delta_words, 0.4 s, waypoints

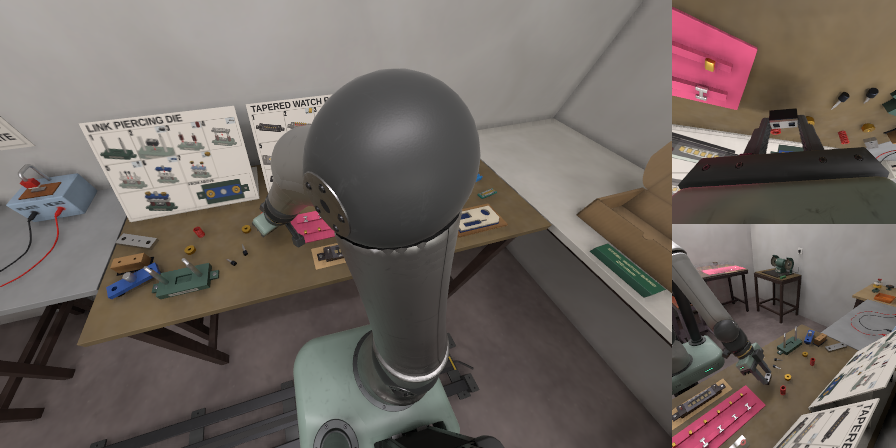R -197 530 413, -40 84 37, -67 0 -74, 39. Base. Camera 585, 0 79 62, 100 0 0

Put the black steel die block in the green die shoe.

R left 16 up 25 near 9 ccw 10 tipright 6 close 39 B500500500
